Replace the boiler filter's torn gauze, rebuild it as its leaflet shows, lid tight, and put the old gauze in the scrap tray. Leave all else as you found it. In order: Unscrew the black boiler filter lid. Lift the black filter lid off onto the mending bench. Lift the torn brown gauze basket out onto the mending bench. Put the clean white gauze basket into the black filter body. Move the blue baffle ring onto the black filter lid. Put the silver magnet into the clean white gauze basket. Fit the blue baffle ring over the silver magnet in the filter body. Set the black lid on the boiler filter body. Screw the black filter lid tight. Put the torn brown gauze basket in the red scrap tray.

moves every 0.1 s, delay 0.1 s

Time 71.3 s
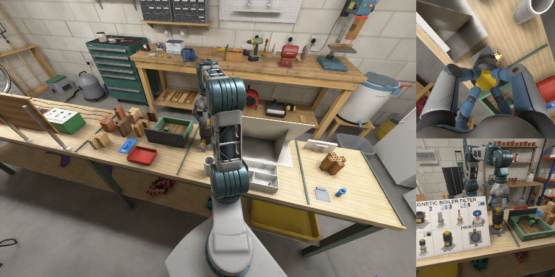C545 R497635415500600500400500506038t500472656i528500657m500529657r472500657e512559345

hold
Rt500512495i480500491m500479491r520500491
R499499500500501500500t500499500i499500500m500499500r499500500
Rt500498500i502500500m500502500r498500500
R500500500500502500500t500496500i504500500m500504500r496500500
R500500500500508500500t500497500i504500500m500504500r497500500
R500500500500516500500m500503500
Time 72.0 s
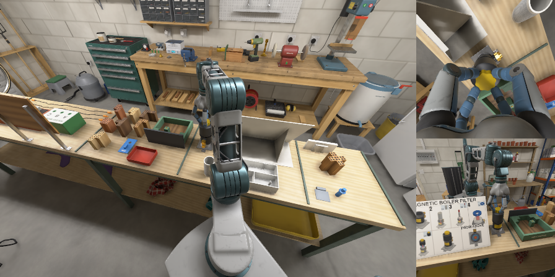C545 R497634415500600500400500508044t500469656i531500657m500531657r469500657e512559345

R500500500500528500500t500498500i502500500m500503500r497500500
R500500500500538500500t500498501i502500500r497500500
R500500500500543499500t500498501i502500500m500502500
R500500500500541499500t500498501
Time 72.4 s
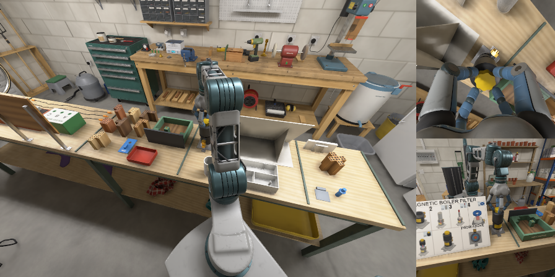C545 R497634415500600500410500544050t500466657i535500657m500535657r465500657e510559345

R500500500500527500500r499500500
hold
hold
hold
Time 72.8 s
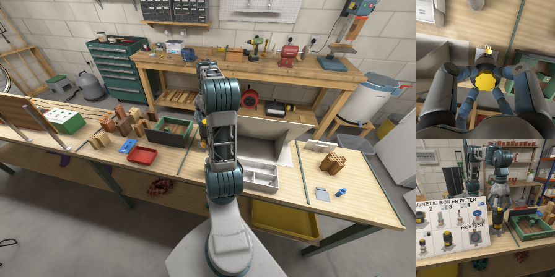C545 R498634415500600500434500575053t500464657i536500657m500536658r464500657e509559345

Rt500505500i496500500m500495500r505500500
hold
Rt500505500i496500500m500495500r505500500
Rt500505500i496500500m500495500r505500500
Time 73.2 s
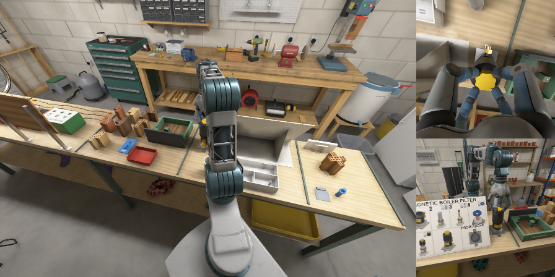C545 R497634415500600500434500575045t500468658i533500657m500532658r468500657e509559345

Rt500500499i496500500m500495500r505500500
Rt500501500i500500501m500499500r501500500
Rt500511495i486500494m500484493r515500493
Rt500522491i471500486m500470485r529500485
R500500500500499500500t500528486i461500477m500461476r539500477
R500499499500492500500i463500478
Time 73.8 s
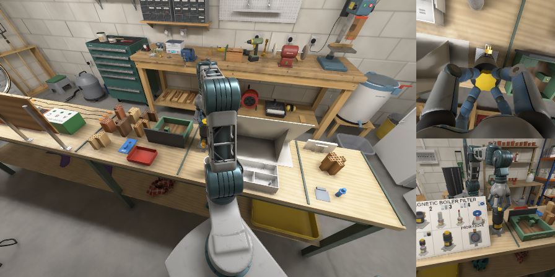C545 R498635415500600500434500575040t500470657i530500657m500529657r471500657e509559345

R500499500500484500500t500526487
R500499500500474500500
R499499500500469500500r537500478
R499496499500477500500
